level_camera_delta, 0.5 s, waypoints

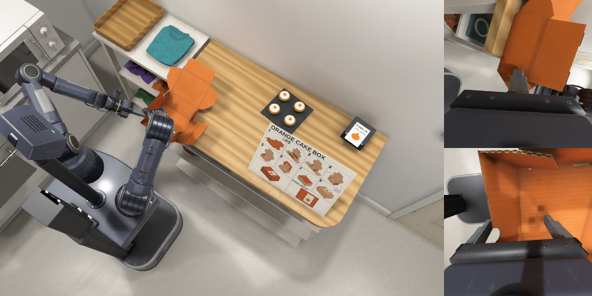R -318 1658 767, -10 99 10, 56 -2 83, 109. L -400 1609 842, 86 50 -11, 50 -87 -6, 0. Base. Camera 1671, 0 93 38, 100 0 0

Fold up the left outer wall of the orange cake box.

R500504500498500501484 L425507498492479474540 B500500500
